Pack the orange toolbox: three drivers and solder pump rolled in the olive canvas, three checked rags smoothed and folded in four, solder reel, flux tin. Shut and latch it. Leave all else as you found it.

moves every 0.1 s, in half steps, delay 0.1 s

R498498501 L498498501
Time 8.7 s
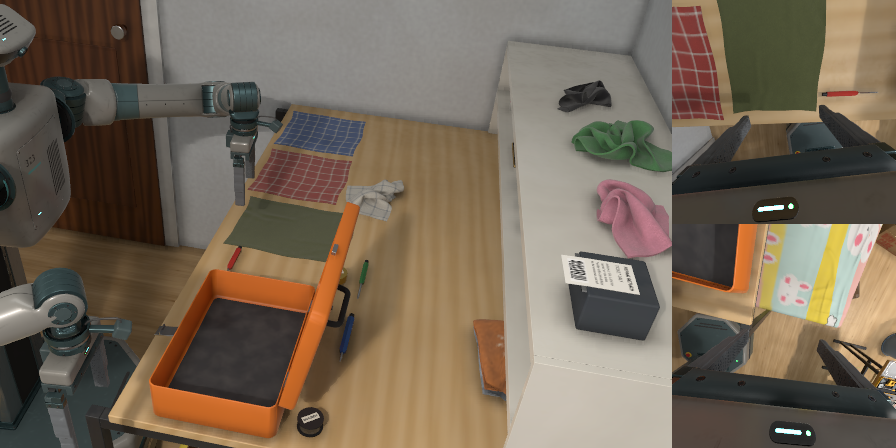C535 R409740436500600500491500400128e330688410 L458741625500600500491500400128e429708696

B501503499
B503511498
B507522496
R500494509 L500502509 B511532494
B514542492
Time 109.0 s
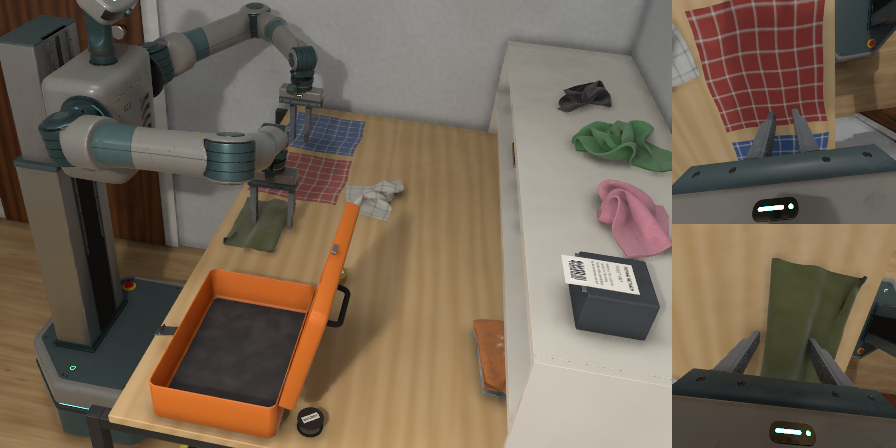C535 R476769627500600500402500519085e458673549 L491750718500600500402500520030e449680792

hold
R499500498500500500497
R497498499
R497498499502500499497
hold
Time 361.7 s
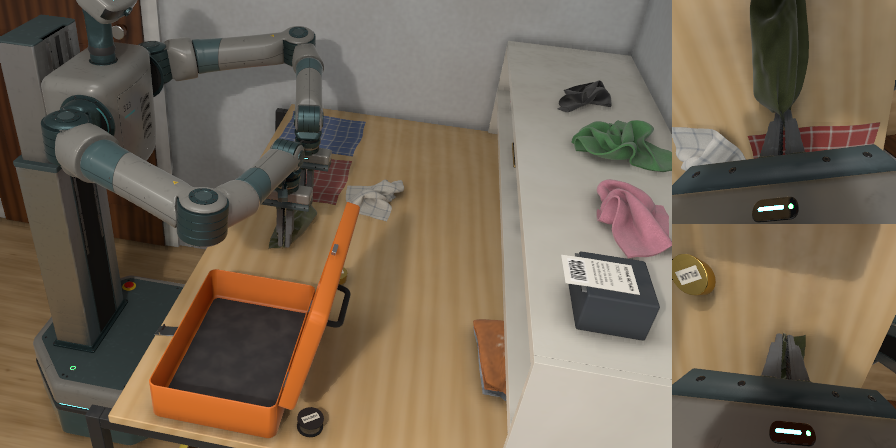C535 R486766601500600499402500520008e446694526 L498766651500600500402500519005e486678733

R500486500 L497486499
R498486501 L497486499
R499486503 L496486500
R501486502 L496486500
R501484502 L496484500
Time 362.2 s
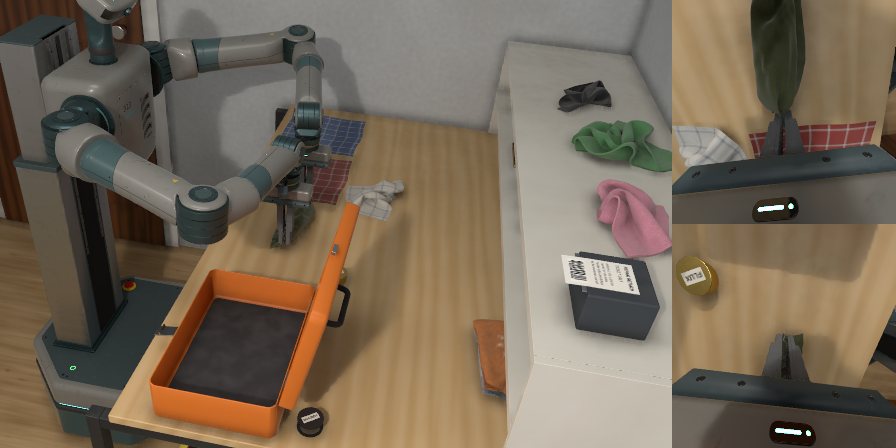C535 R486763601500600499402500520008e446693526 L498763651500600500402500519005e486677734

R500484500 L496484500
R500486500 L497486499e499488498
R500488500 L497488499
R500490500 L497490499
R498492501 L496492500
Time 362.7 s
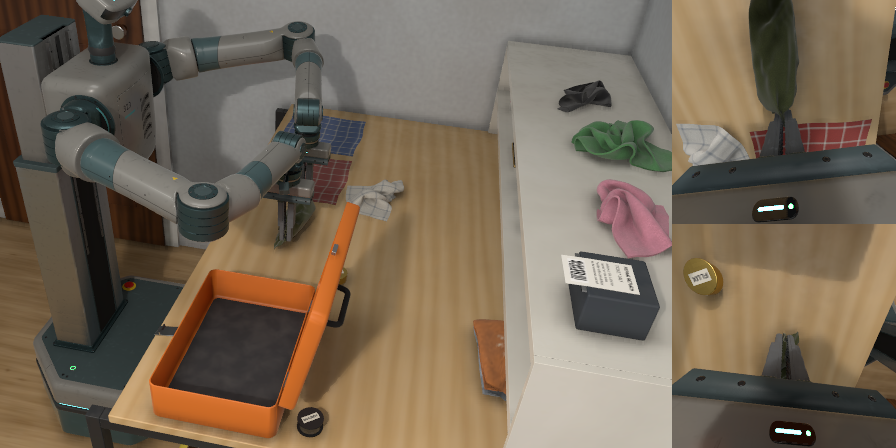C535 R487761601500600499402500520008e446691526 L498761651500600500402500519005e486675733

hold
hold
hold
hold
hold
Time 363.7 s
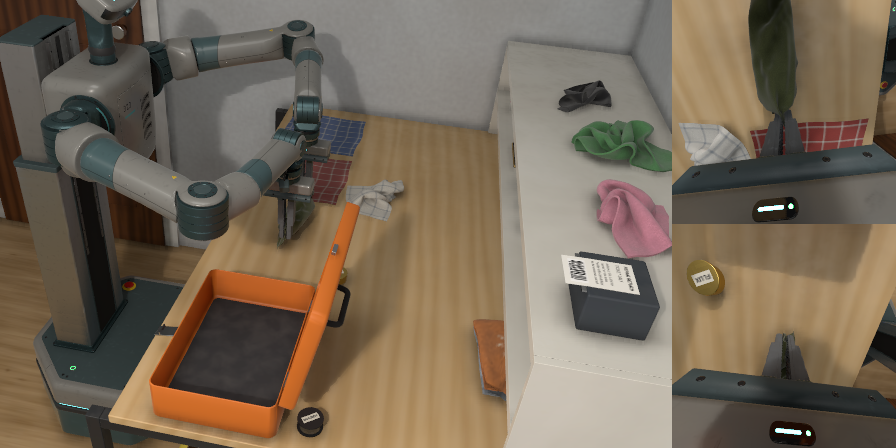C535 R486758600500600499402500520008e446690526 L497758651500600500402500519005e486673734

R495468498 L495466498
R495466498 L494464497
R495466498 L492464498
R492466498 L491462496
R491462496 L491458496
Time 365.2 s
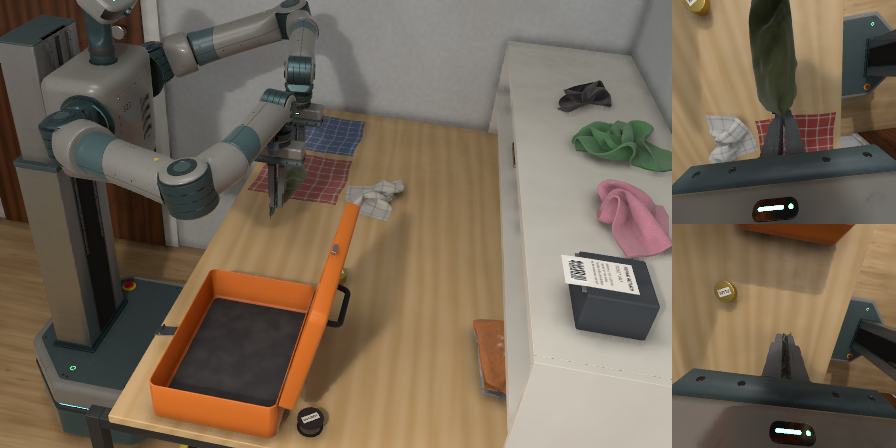C535 R480730596500600500402500519008e441674521 L490729646500600500402500519005e482656730

R495484498 L495484498
L497492499
hold
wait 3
B500499500
hold
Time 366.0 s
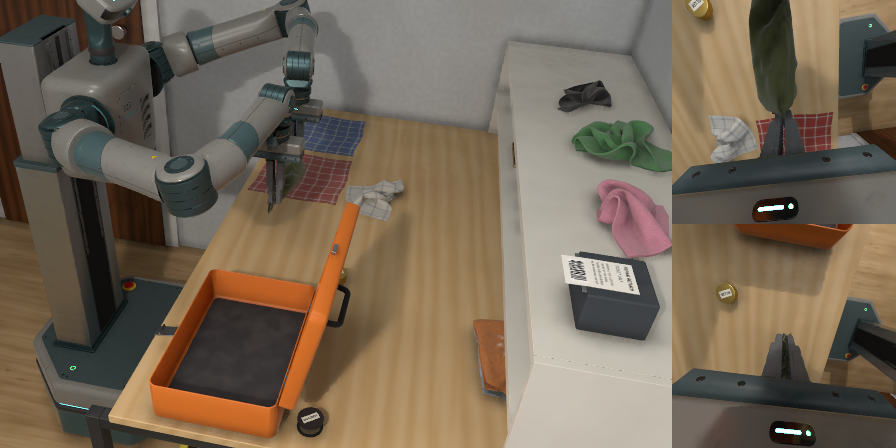C535 R480728595500600500402500519008e440673521 L490727645500600500402500519005e482655730

B500498500
B500498500
B500497500
B500497500
B500497500
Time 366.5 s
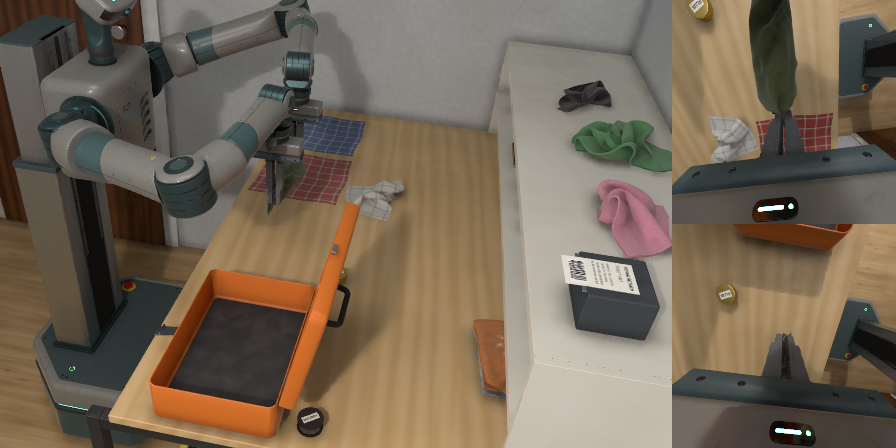C535 R479729594500600500402500519008e440673519 L490727644500600500402500519005e482655728

B500497500
B500496500
B500495500
B500495500
B500495500
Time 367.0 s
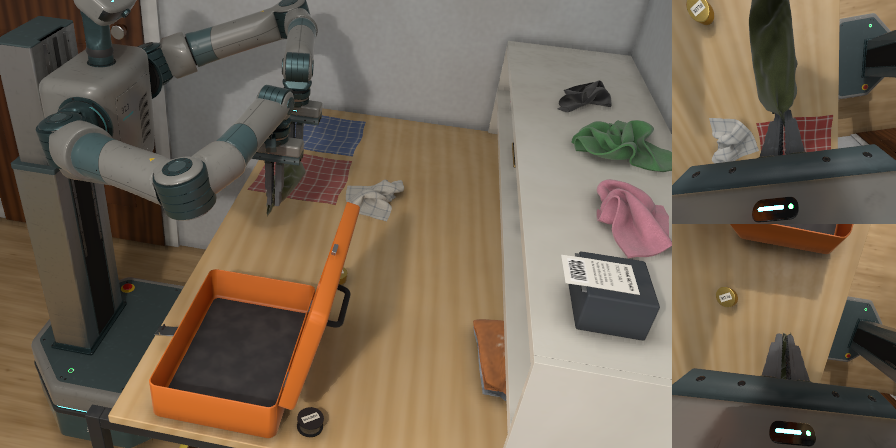C535 R479729592500600500402500519008e440673517 L489727642500600500402500519005e482655726

B500495500
B500495500
B500495500
B500495500
B500495500
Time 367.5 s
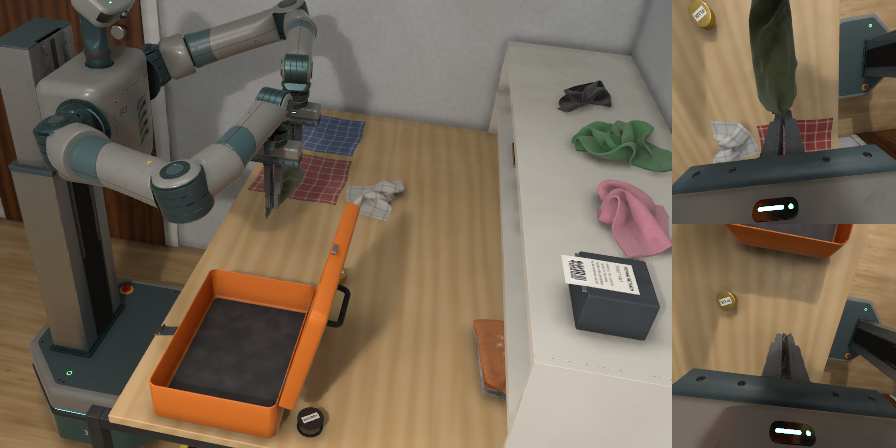C535 R478729589500600500402500519008e439673515 L489727639500600500402500519005e481655724

B500495500
B500494500
B500494500
B500494500
B500495500
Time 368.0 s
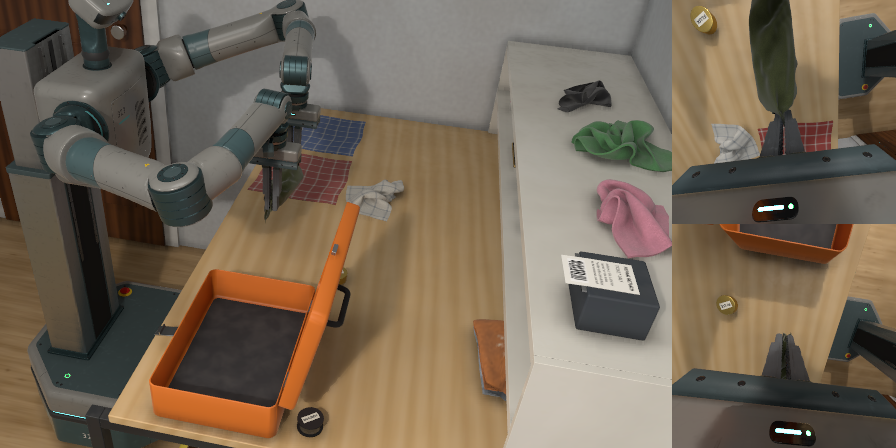C535 R478729587500600500402500519008e439673512 L488727637500600500402500519005e480655721

B500495500
B500495500
B500495500
B500495500
B500495500
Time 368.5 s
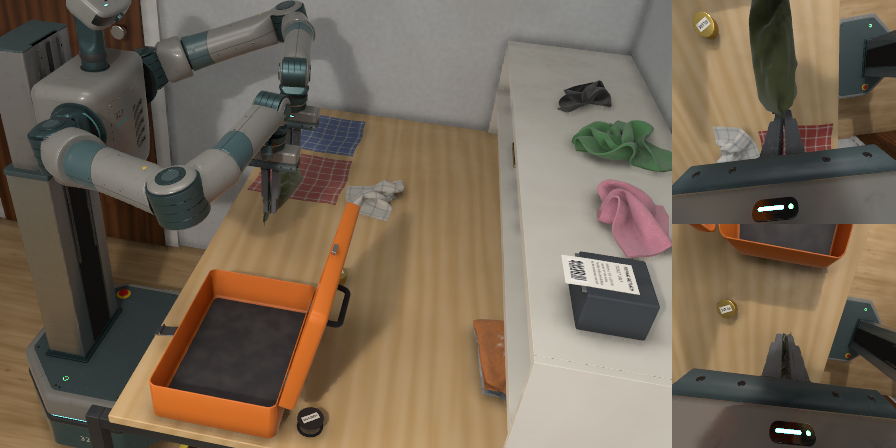C535 R477729584500600500402500519008e438673509 L488727634500600500402500519005e480655718

B500495500
B500496500
B500496500
B500496500
B500497500
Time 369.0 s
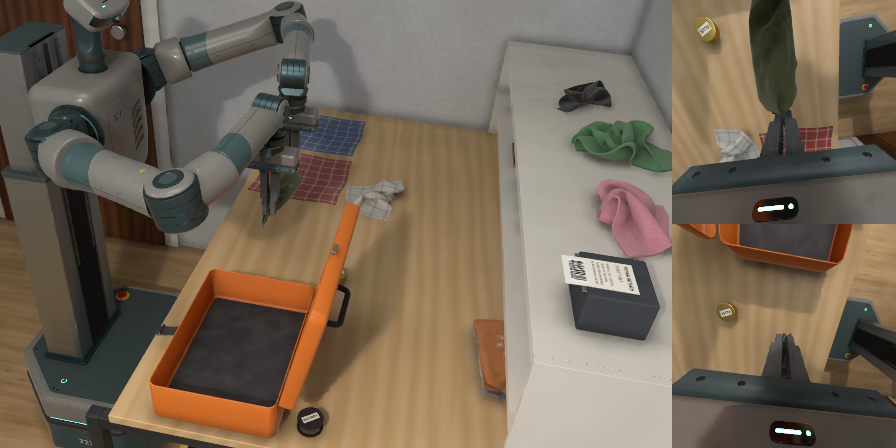C535 R477729581500600500402500519008e438673507 L487727632500600500402500519005e480655716

B500498500
B500498500
B500498500
B500498500
hold
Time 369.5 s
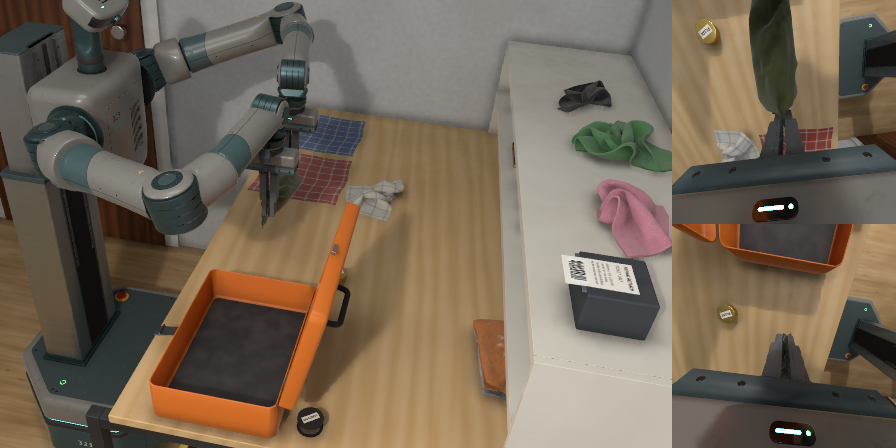C535 R477729580500600500402500519008e437673506 L487727631500600500402500519005e479655715

hold
hold
hold
B500499500
hold
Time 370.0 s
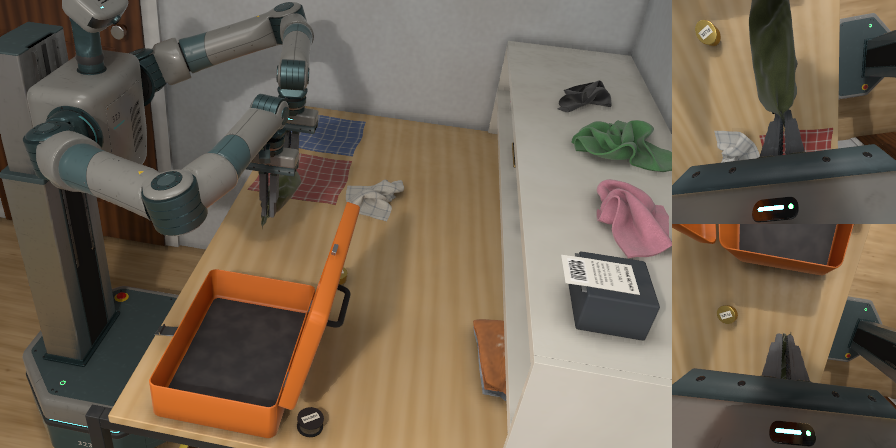C535 R477729580500600500402500519008e437673506 L487727630500600500402500519005e479655715

B500498500
hold
B500498500
B500497500
B500496500
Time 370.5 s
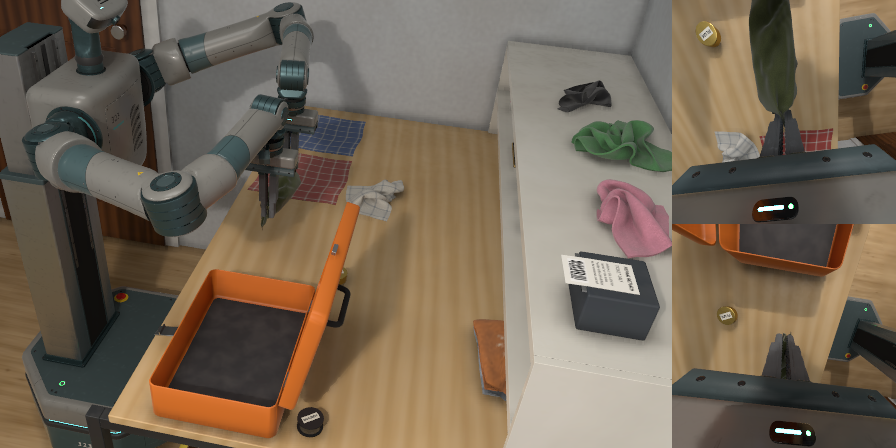C535 R477729579500600500402500519008e437673505 L487727629500600500402500519005e479655714

B501496500
B501496500
B500496500
B499496500
B500496500
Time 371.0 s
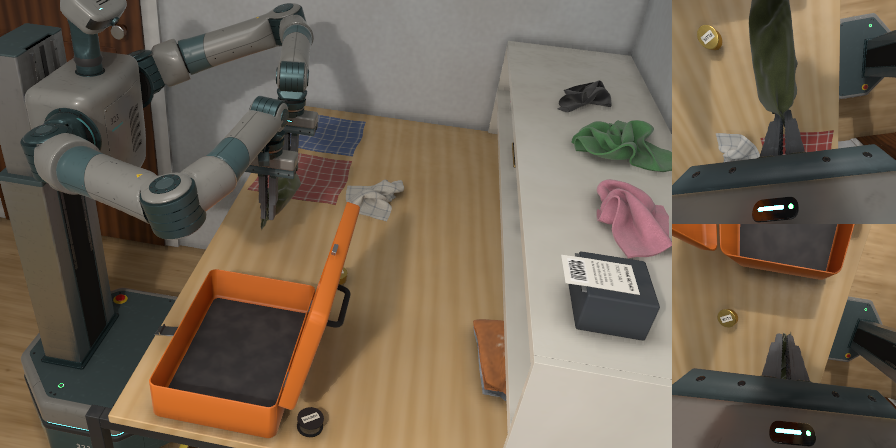C535 R476729577500600500402500519008e437673503 L487727627499600500402499519005e479655712

B500495500
B500495500
B500495500
B500495500
B500494500
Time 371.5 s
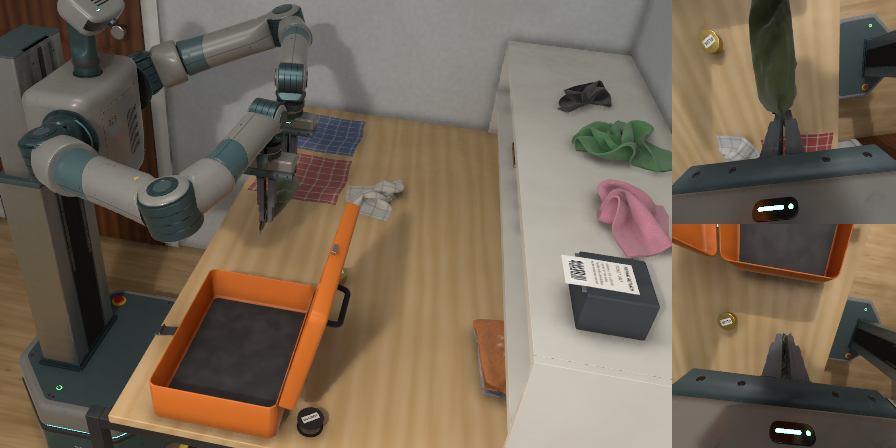C535 R476729575500600500402500519008e436673500 L486727625500600500402500519005e478655709

B500494500
B500494500
B500495500
B500495500
B500495500
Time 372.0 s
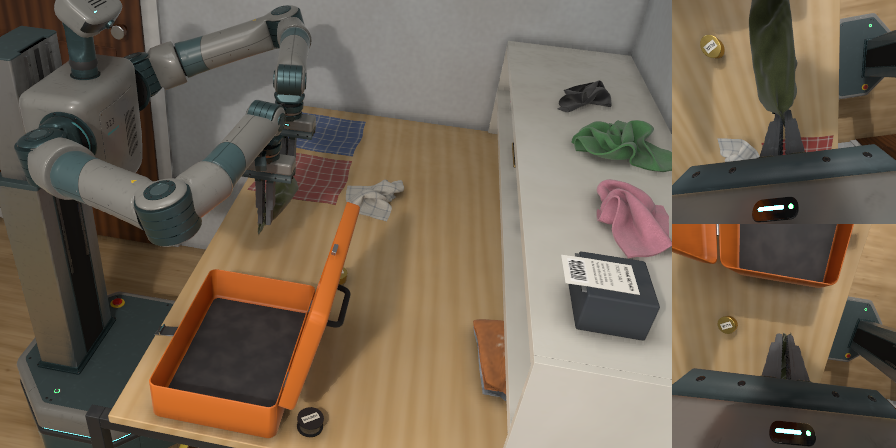C535 R475729571500600500402500519008e436673497 L485727622500600500402500519005e478655706

B500494500
B500494500
B500495500
B500495500
B500495500
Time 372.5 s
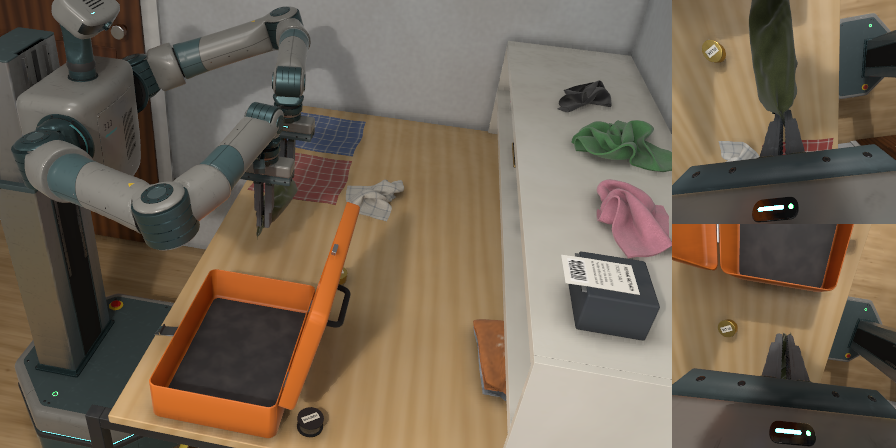C535 R475729569500600500402500519008e435673494 L485727619500600500402500519005e477655703

B500495500
B500496500
B500496500
B500497500
B500497500
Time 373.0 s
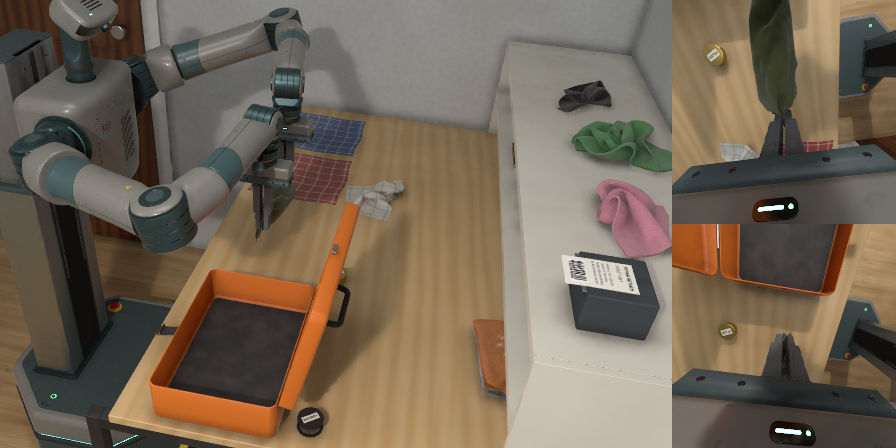C535 R474729567500600500402500519008e435673492 L485727617500600500402500519005e477655701

B500497500
B500497500
hold
B500498500
hold
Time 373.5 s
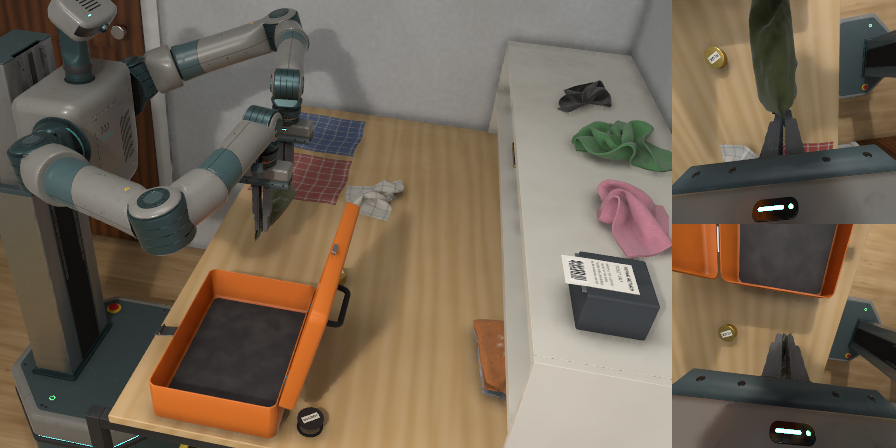C535 R474729565500600500402500519008e435673491 L484727615500600500402500519005e477655700

hold
hold
hold
B500499500
hold
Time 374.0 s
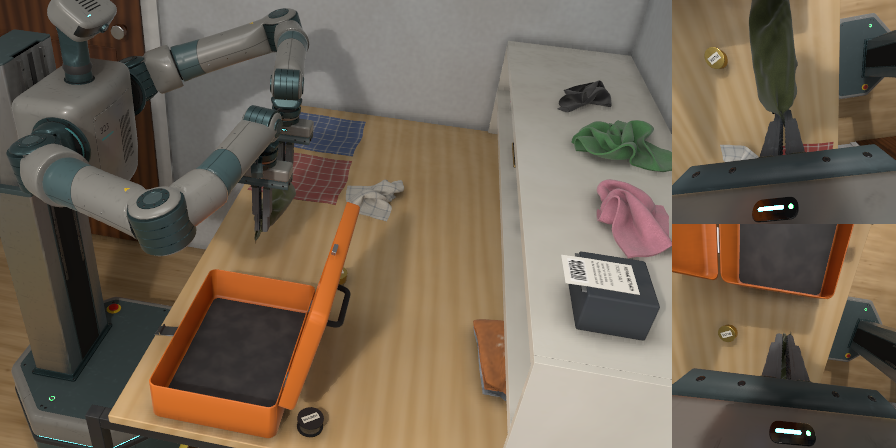C535 R474729565500600500402500519008e435673491 L484727615500600500402500519005e476655700

B500499500
B500498500
hold
B500497500
B500497500
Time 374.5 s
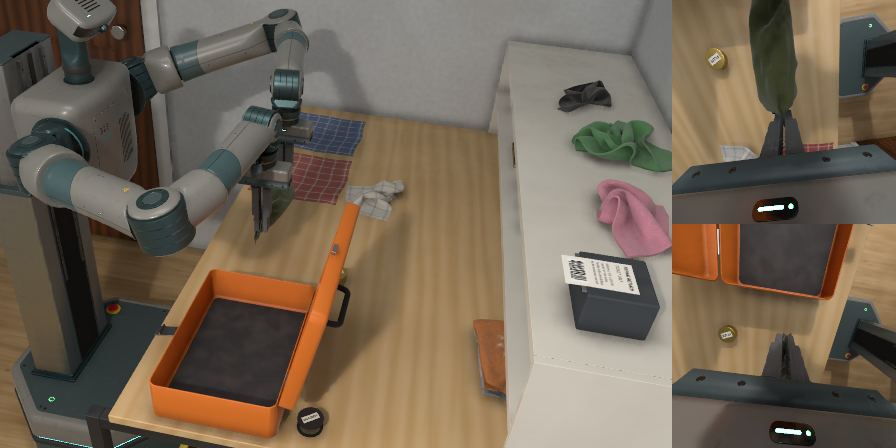C535 R474729564500600500402500519008e434673490 L484727614500600500402500519005e476655699

B500497500
B500497500
B500496500
B501495500
B501495500
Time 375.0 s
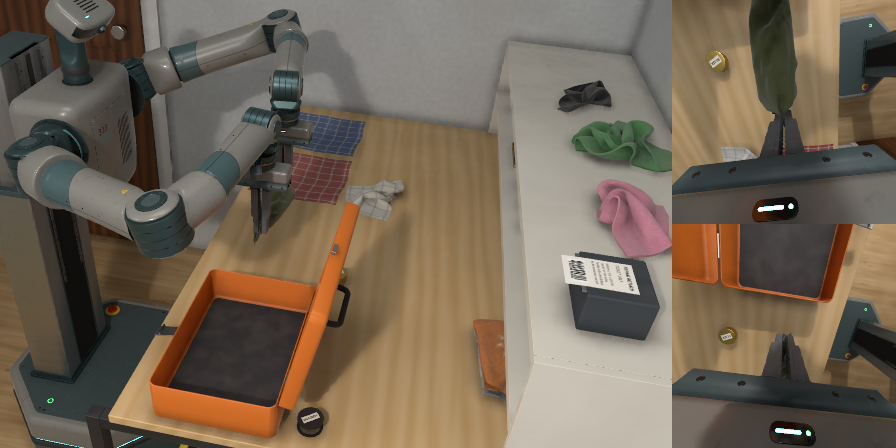C535 R473728562500600500402500519008e434673488 L484727612500600500402500519005e476655697

B500495500
B499495500
B500495500
B500495500
B500495500
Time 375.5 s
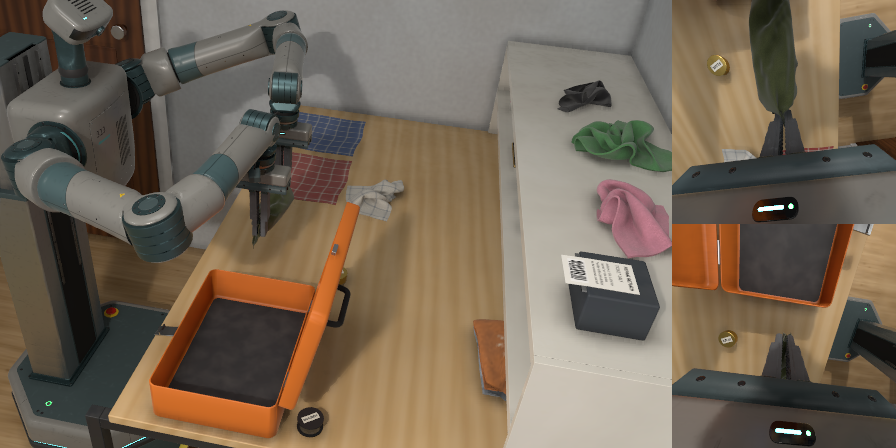C535 R473728560500600500402500519008e434673485 L483727610500600500402500519005e476655694

B500495500
B500494500
B500494500
B500494500
B500495500
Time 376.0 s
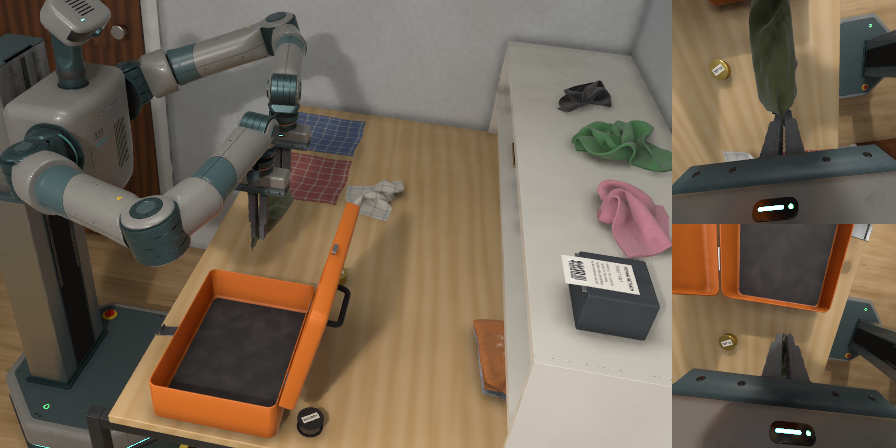C535 R472729557500600500402500519008e433673482 L483727607500600500402500519005e475655691

B500495500
B500495500
B500494500
B500494500
B500495500
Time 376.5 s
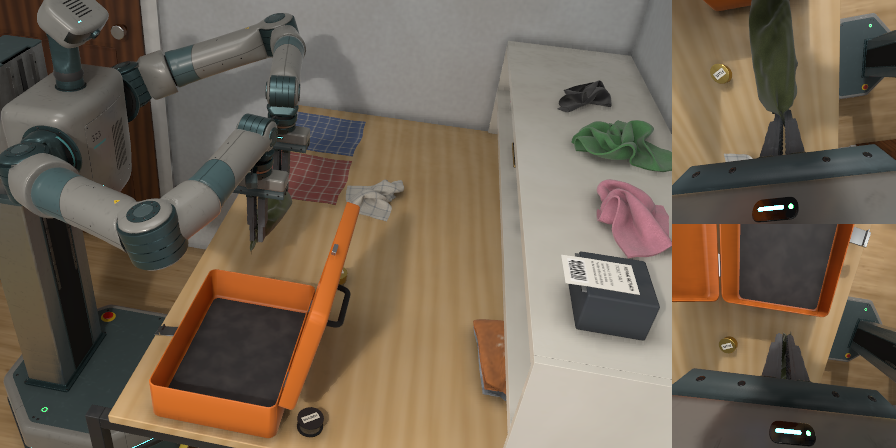C535 R472729554500600500402500519008e433673479 L482727604500600500402500519005e474655688

B500496500
B500496500
B500496500
B500496500
B500496500
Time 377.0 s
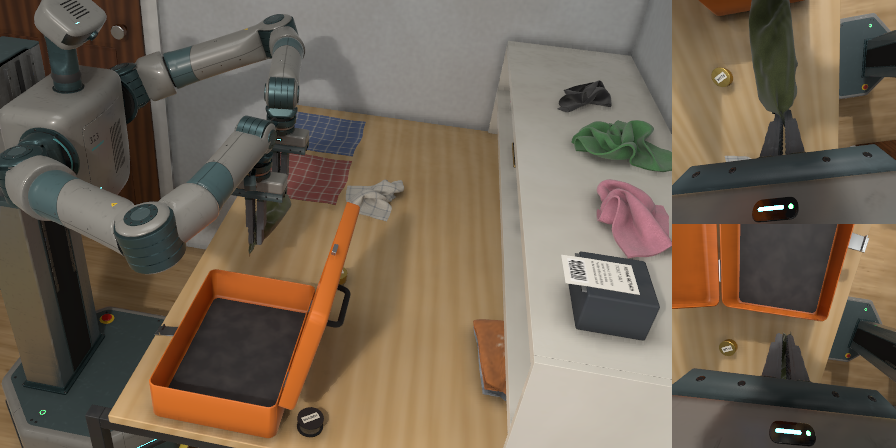C535 R472729552500600500402500519008e432673477 L482727602500600500402500519005e474655686

B500497500
B500497500
hold
B500498501
hold
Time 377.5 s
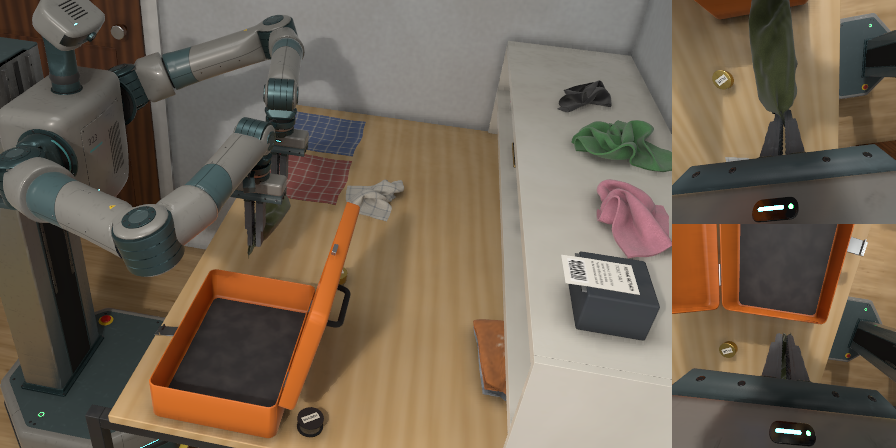C535 R471729550500600500402500519008e432673476 L482727601500600500402500519005e474655685

B500499500
hold
hold
B500499500
hold
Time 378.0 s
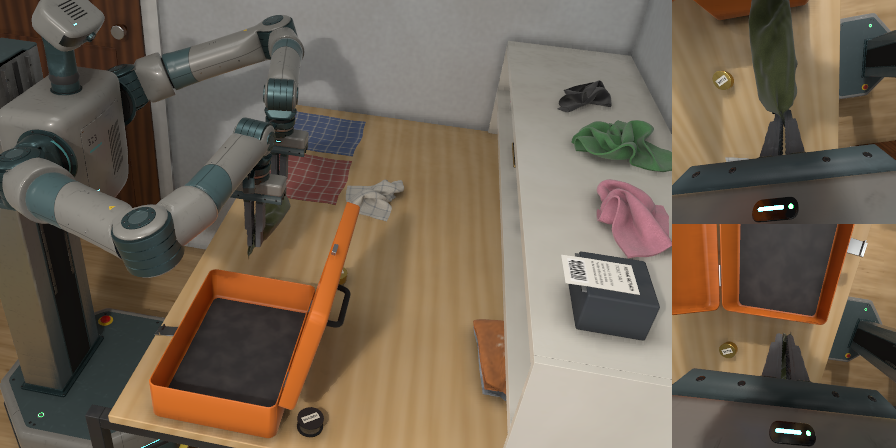C535 R471729550500600500402500519008e432673476 L481727600500600500402500519005e474655685

hold
B500499500
B500498500
B500497500
B500497500
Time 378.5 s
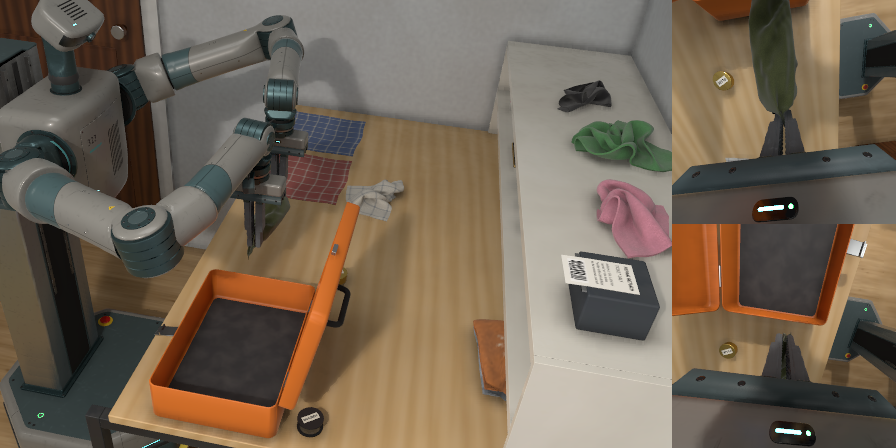C535 R471729550500600500402500519008e432673475 L481727600500600500402500519005e473655684

B500497500
B500497500
B500496500
B500496500
B500495500
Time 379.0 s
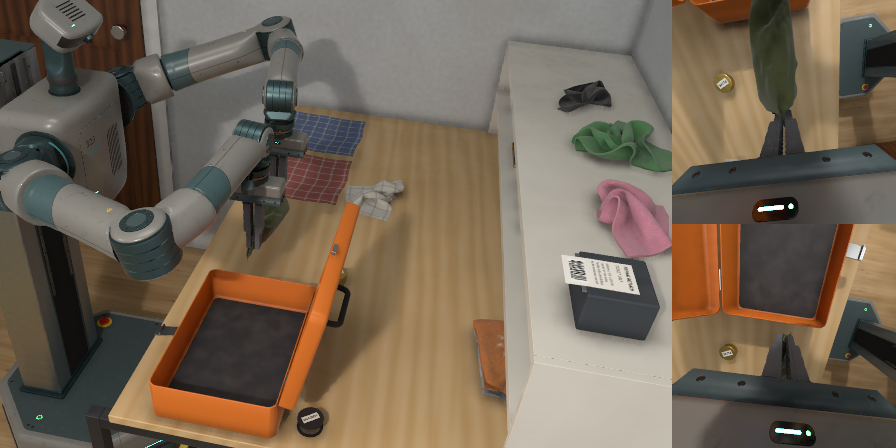C535 R471729548500600500402500519008e431673473 L481727598500600500402500519005e473655682

B500495500
B500495500
B500495500
B500495500
B500495500
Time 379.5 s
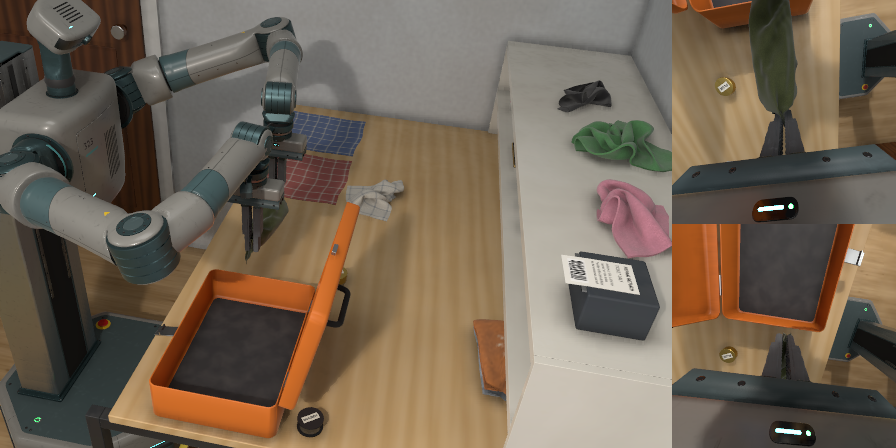C535 R470729545500600500402500519008e431673470 L480727595500600500402500519005e473655679

B500495500
B500494500
B500494500
B500494500
B500495500
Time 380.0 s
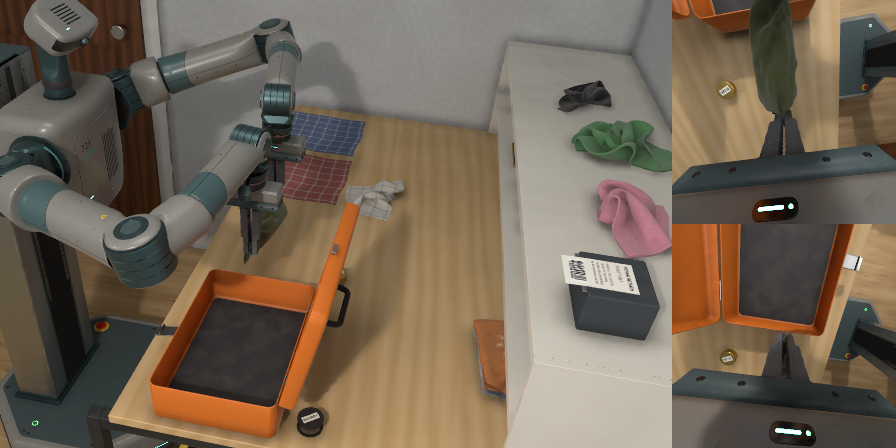C535 R470729542500600500402500519008e430673467 L480727592500600500402500519005e472655677

B500495500
B500495500
B500494500
B500495500
B500495500
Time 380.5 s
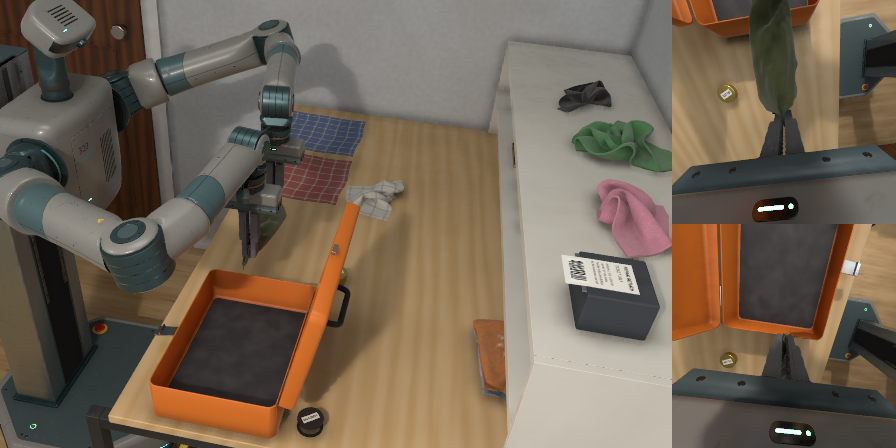C535 R469729540500600500402500519008e430673465 L479727590500600500402500519005e472655674

B500495500
B500495500
B500496500
B501496500
B501497500
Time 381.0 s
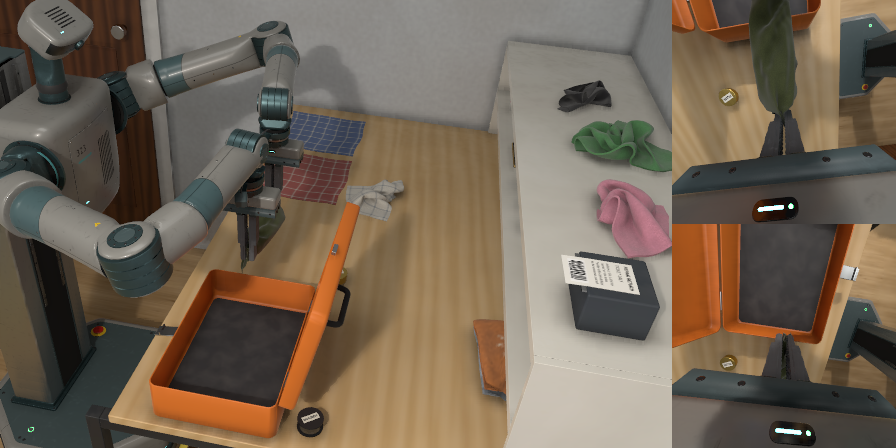C535 R469728537500600500402500519008e430673462 L479727587500600500402500519005e471655671

B500497500
B500497500
B500497500
hold
B500498500
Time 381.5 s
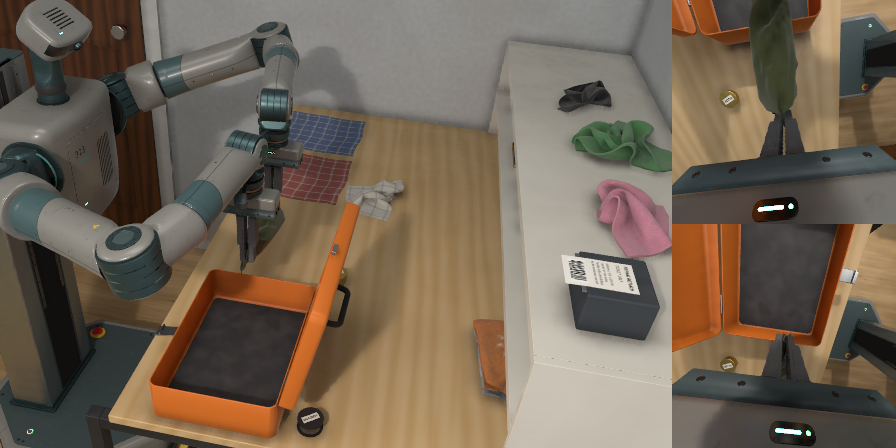C535 R469728535500600500402500519008e429673461 L479727586500600500402500519005e471655670

hold
hold
hold
hold
hold
